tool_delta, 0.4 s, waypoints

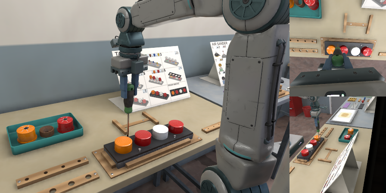R -34 276 663, 1 100 1, 73 -1 69, 31. Base. Camera 1351, 2 40 92, 100 -6 0

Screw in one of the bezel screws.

R499500503500500592490 B500500500
